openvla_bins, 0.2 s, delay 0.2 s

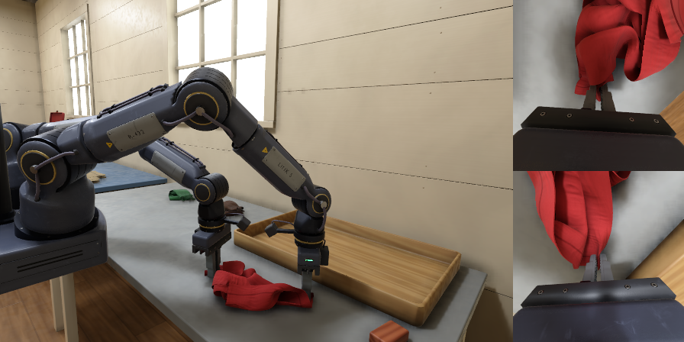R 115 283 702, -2 99 16, 14 -15 98, 6. L -111 261 784, 0 98 21, -42 19 -89, 8. Base. Camera 1208, 3 -99 -17

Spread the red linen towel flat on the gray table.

128 128 128 128 128 128 15 128 128 128 128 128 128 18 128 128 128
